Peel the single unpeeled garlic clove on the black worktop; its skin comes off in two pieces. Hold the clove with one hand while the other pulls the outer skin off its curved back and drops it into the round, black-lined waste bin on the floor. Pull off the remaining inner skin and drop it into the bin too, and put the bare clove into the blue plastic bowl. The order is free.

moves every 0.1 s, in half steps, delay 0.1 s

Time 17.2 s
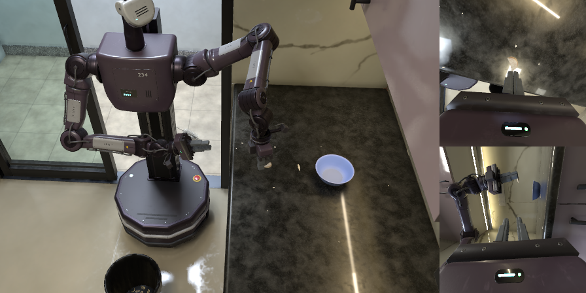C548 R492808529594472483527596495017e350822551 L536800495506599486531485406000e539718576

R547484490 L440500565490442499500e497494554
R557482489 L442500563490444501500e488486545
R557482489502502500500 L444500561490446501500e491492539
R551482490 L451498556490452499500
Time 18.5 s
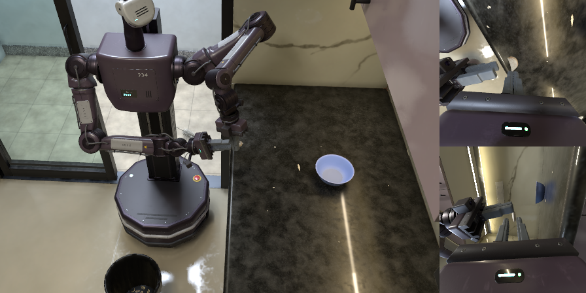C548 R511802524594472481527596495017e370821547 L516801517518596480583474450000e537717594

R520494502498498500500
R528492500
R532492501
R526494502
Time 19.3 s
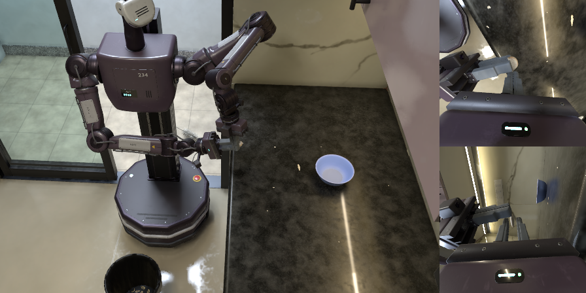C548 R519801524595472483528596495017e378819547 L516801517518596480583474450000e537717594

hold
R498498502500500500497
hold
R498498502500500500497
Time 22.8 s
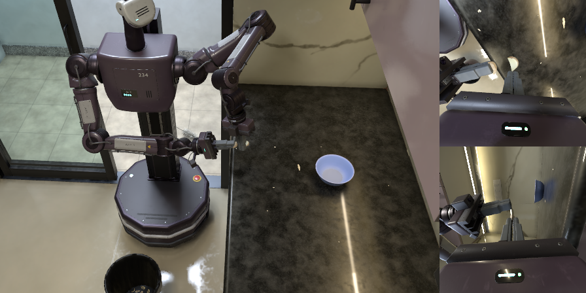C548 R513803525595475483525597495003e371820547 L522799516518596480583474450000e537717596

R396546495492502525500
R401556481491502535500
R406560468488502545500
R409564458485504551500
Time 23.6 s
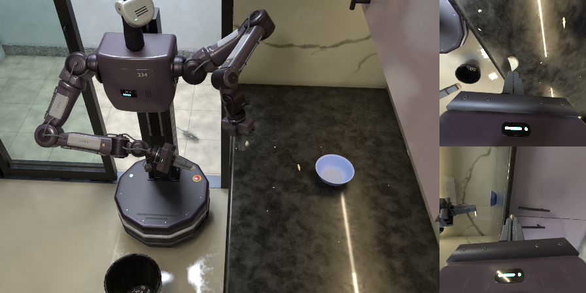C548 R471828514593530478465591479003e331804538 L522799516518596480583474450000e537717596

R412574450487506551500
R416578454488504547500e485464483
R419582457490504541500e491474487
R423584459491504537500
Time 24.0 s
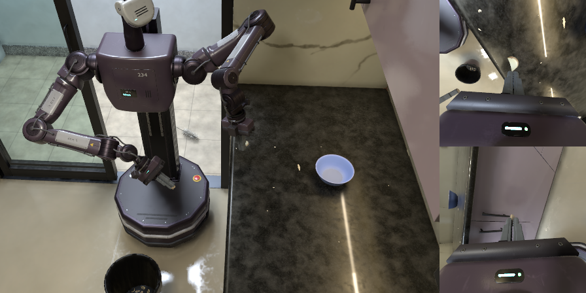C548 R452845503574560470433569472003e325795535 L522799516518596480582474450000e537717596

R427588461491502533500
R431590462491502531500
R435592464494504528500
R439594468494504526500
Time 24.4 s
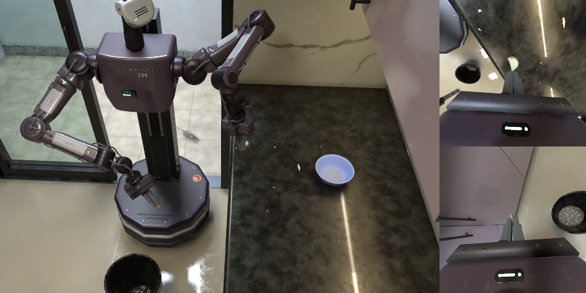C548 R436864494556575464417547470003e324793535 L522799516518596480582474450000e537717596

R442594471494502524500
R444596471494502520500
R444598471494502518500
R446598473494502518500e530520497
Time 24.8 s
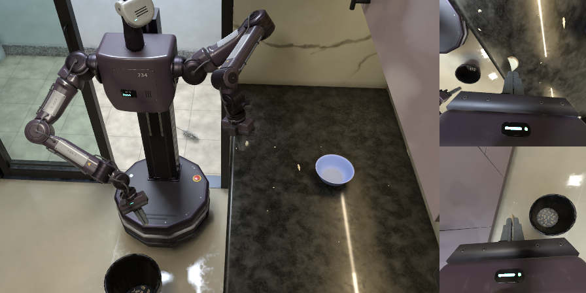C548 R423886486541582460409530470003e327797535 L522799516518596480583474450000e537717597

R446596471494502518500
R446596471494502518500
R446596473494502518500
R448596473494502518500
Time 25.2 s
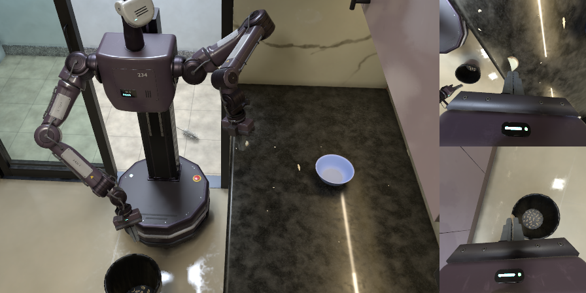C548 R411908479529585456406516470003e335803535 L522799516518596480583474450000e537717596

R450588474495502516500
R454580478497502516500
R465560485497500512500
R479538490497500508500
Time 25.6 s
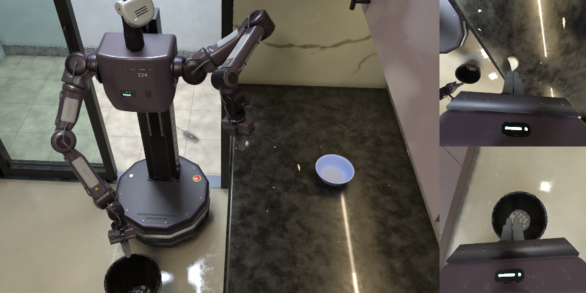C548 R400929473517587453404503471003e348811537 L522799516518596480582474450000e537717596

R488516495
R496502500
hold
hold
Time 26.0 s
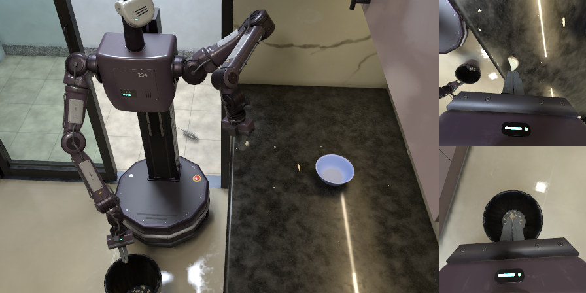C548 R397934472514587452404500471003e354814539 L522799516518596480583474450000e537717596

hold
hold
R500500500
hold
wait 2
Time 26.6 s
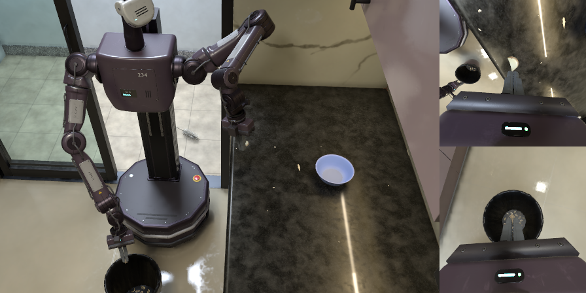C548 R397934472514587453404500471003e354814539 L522799516518596480583474450000e537717596

R500500502500500500519
hold
hold
hold
hold
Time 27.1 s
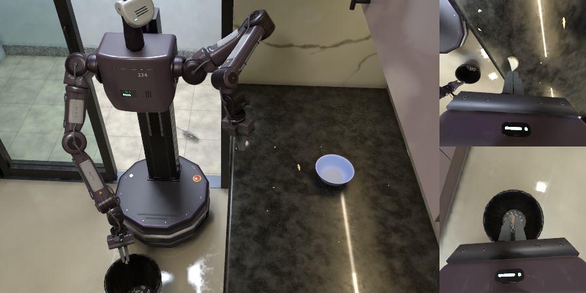C548 R398934472514587453404500471015e355814539 L522799516518596480583474450000e537717596

hold
R500494502
R511472507500500496500
R525448516503500490496
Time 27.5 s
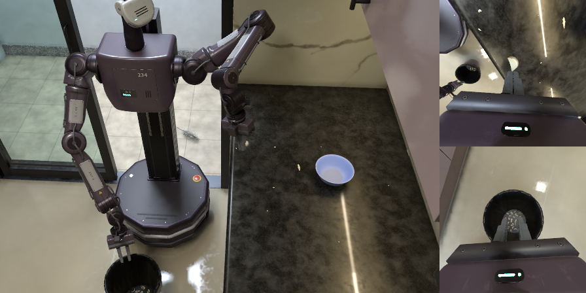C548 R398934472514587453404500471022e354814539 L522799516518596480583474450000e537717596

R536424523503500486500
R546408528504498482500
R550402528504498482500
R550400528506498482500
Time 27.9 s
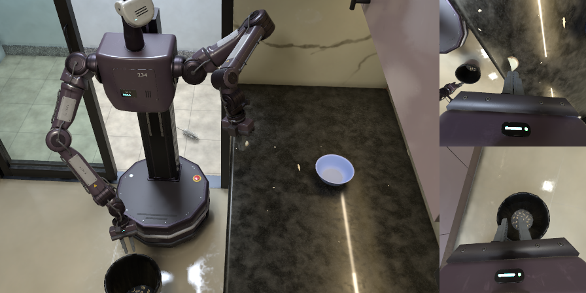C548 R405919477523586455405510471022e340806536 L522799516518596480582474450000e537717596

R550400530506498482500
R550400530504498482500e464468495
R550402530504498480500e470470495
R550402530506498480500
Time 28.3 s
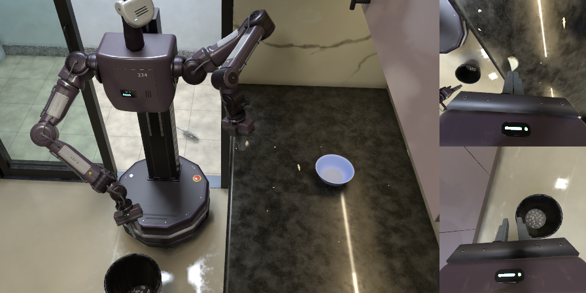C548 R416897483534584458407523470018e329799535 L522799516518596480583474450000e537717596

R552402531506498480500
R553404533506498478500
R555404533506498476500
R559406535506498474500
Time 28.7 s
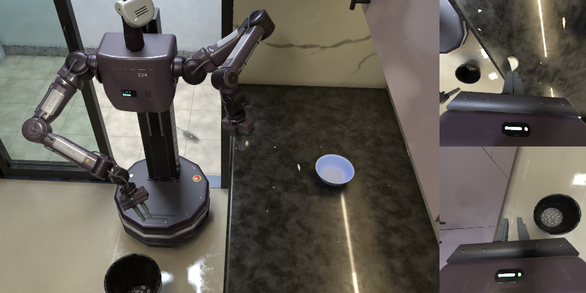C548 R428875490548579461412538470018e324794535 L522799516518596480583474450000e537717596

R561408539506498472500
R565410540509496469500
R569412542509496465500
R572414545509496461500e506508503
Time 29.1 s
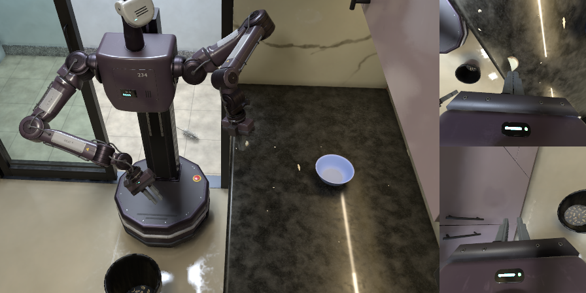C548 R442854498564569467423557472018e323793535 L522799516518596480583474450000e537717596

R576418547510496457500e510516505
R580420549512496453500
R582426553513496449500
R584428554513496445500
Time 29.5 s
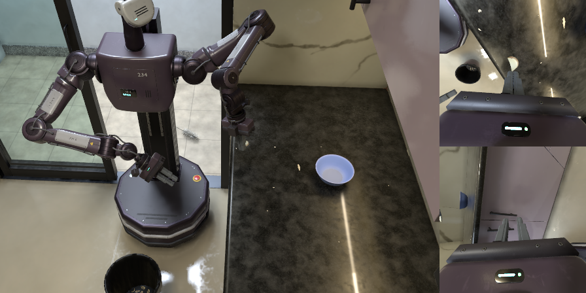C548 R459836508584548474446581476018e325797537 L522799516518596480583474450000e537716596

R582430553513496445500 L496498504
R584430554513496445500 L492500503
R584432548513496445500 L488502503
R586434544513496449500 L488502505
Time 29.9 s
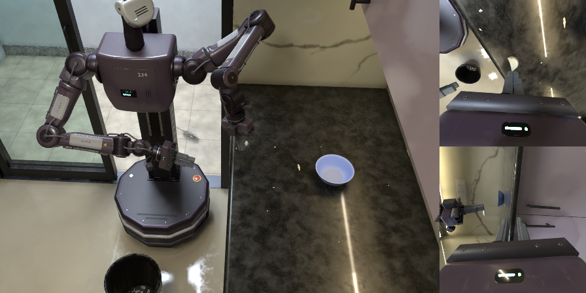C548 R478821519597512480485598484018e335810542 L521799516518596480583474450000e537717596

R590440532510498455500 L490500505
R593446520509498463500 L492500503
R592456504506498474500
R583466491503498486500e595498492
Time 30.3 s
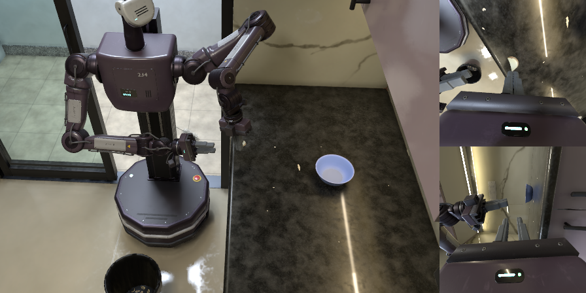C548 R498807526596480482519598493018e356820547 L519800516518596480583474450000e537717595

R563476490501500492500e571492490
R539486493500500496500
R518494498
hold
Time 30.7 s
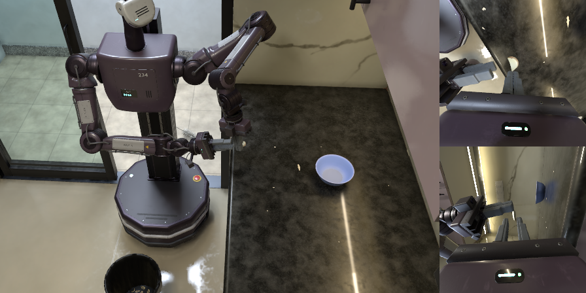C548 R513802524594472482527596495018e372820546 L519800516518596480582474450000e537717595

hold
hold
hold
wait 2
Re501488484
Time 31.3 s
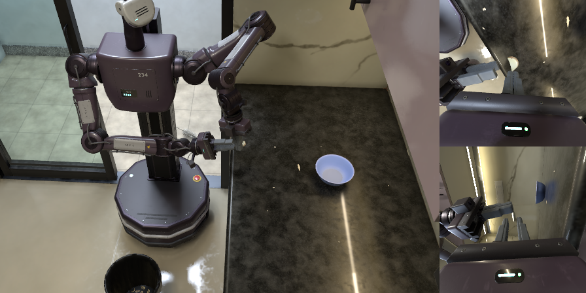C548 R514802524594473482527596495018e373820546 L519800516518596480583474450000e537717595

Re500480472
R502498502e508480477
R514496501e519488490
R524492502e530494499
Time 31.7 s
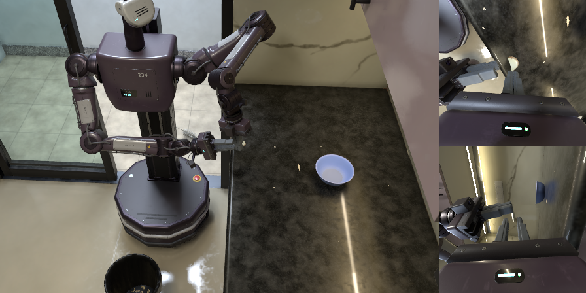C548 R515802524594473482527596495018e373816542 L519800516518596480582474450000e537717595

R532490501e536494501
R530490501e534490499
R522494502e526488496
R510496501500500500496e516490495
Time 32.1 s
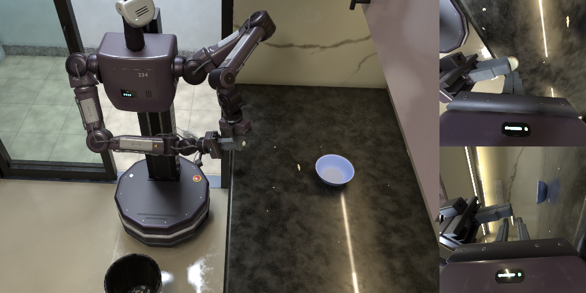C548 R522800524594472482527596495018e379815542 L519800516518596480583474450000e537717595

Re508496497
R498498502
hold
hold
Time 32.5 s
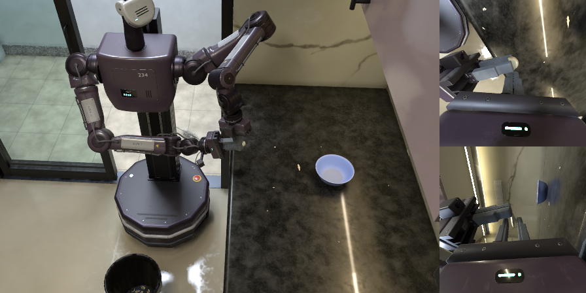C548 R523800524594473482527596495017e381814541 L519800516518596480582474450000e537717595

R498498502500500498496
hold
R498498502500500500497
hold
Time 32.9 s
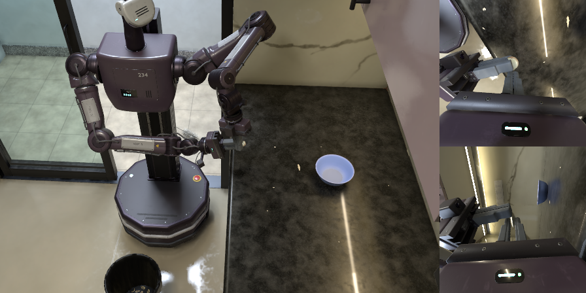C548 R523800524594472482528596495005e381814541 L519800516518596480583474450000e537717595

R498498502500500500497
hold
hold
R498498502500500500506
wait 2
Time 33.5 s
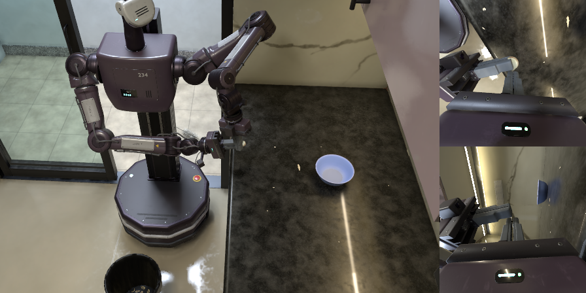C548 R523800523594472482527596495003e381814541 L519800516518596480582474450000e537717595

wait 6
R498498504
hold
hold
R498498502 L500496502
hold
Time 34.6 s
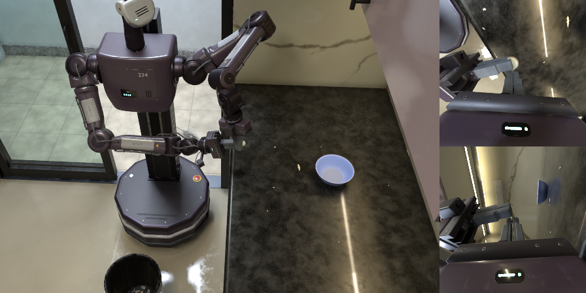C548 R523800524594472482527596495004e381814541 L519800516518596480582474450000e537717595

L502498500
L504498500
L506496501
L506494501
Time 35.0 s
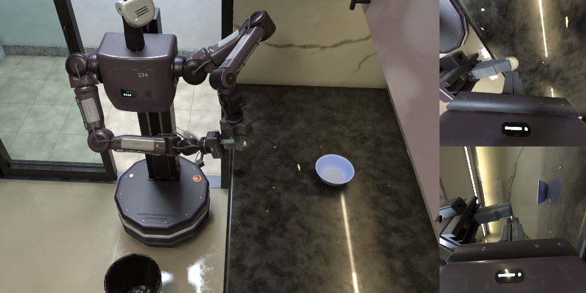C548 R523800524594472482527596495004e381814541 L520800516518596481582474450000e537717595

L508494501
L512494501
L514494499
L512494499
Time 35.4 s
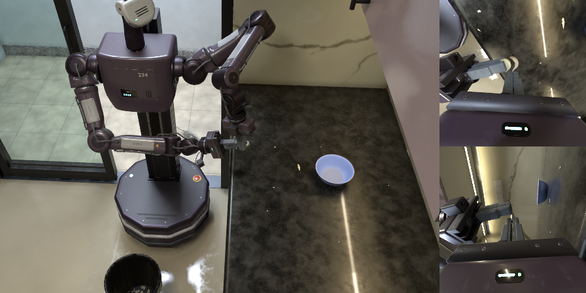C548 R523800524594472482527596495004e381814541 L523799516518596480583474450000e537717596

L508494501
L504496500
L502498502
L500498502
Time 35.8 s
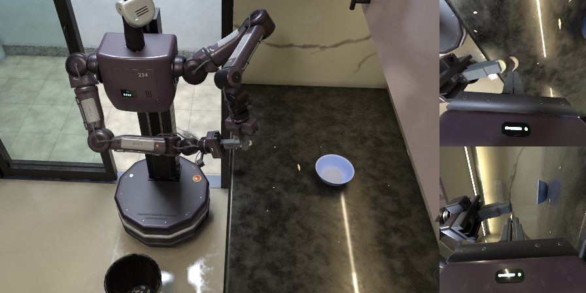C548 R523800524594472482527596495004e381814541 L525798515518596480583474450000e537717597

hold
hold
L501498490502516500500
L506496476506534501500
L509494465508548499500
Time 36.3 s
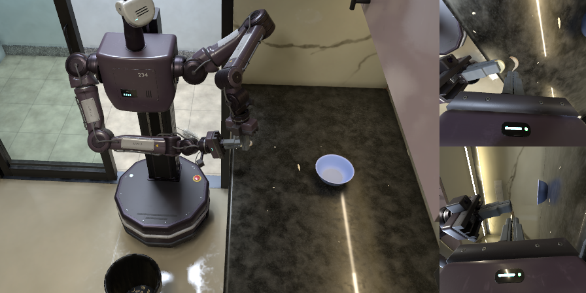C548 R522800524594472482527596495004e381814541 L526798514517596480580474446000e537717597

L507496461510556499500e497486462
L499500462512560499500
L491502467510562499500
L482506472510562499500
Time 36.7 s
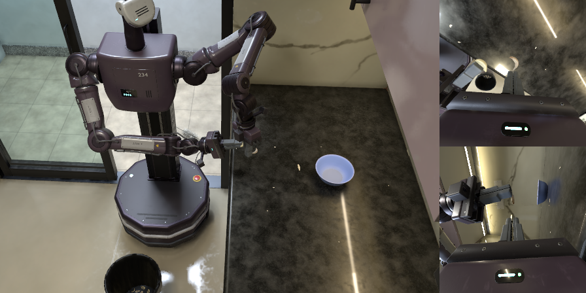C548 R523800523594472482527596495004e381814541 L527798506510598483551480416000e536714589

L478510476510562499500
L476512476510562499500
L474512476510562499500
L472514477510562499500
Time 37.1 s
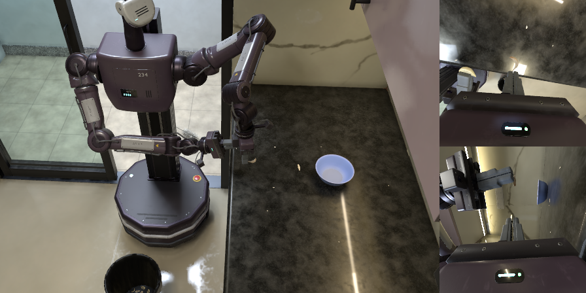C548 R523800524594472482527596495004e381814541 L523800499503599488506488401000e535712579

L474520480512562499500e471480443
L474534480512562499500e474488435
L476550480510558499500e492514433
L483570488506536501500e507532444
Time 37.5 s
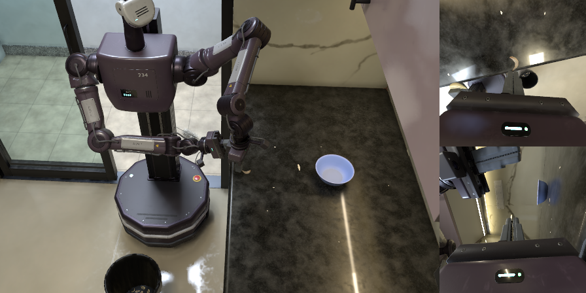C548 R522800524594472482527596495004e381814541 L517806494500600497459497409000e529708566

L492580497502516500500
L498564502
L498542502
L498526502
